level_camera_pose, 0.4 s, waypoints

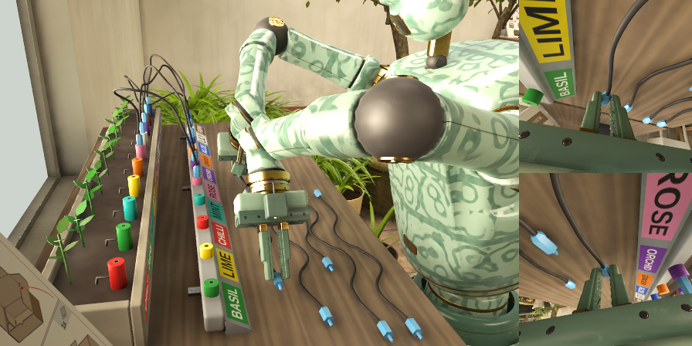R -44 398 1011, -10 80 59, -99 -3 -14, 13. L 29 398 586, 9 80 -59, 98 3 20, 13. Base. Camera 437, 0 37 93, 100 -1 0
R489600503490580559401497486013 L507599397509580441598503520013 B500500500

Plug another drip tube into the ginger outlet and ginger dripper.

R486583512487593534401485505000 L501581410501594466594511532000
